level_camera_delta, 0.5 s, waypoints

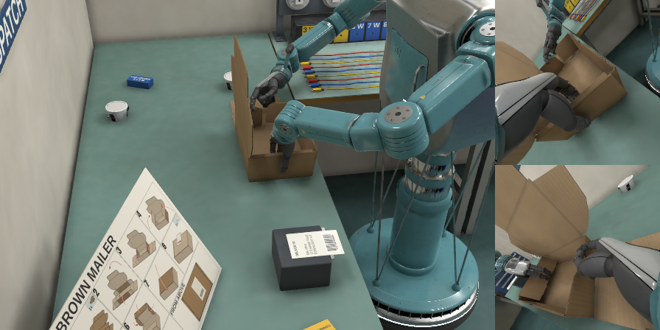R 69 917 1545, 25 17 -95, -95 22 -21, 0, tips 33 78 94, 28 110 121, 6 40 64. L 79 953 1302, -7 100 -5, 19 -3 -98, 45, tips 16 -22 124, 21 -81 125, 4 -84 125. Base. Camera 1753, -1 59 81, 100 1 0

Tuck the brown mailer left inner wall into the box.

R498507500501500496500t501500501i493504499m500500500 L501525496493500497485t500497500i500511500m500507500 B500500500
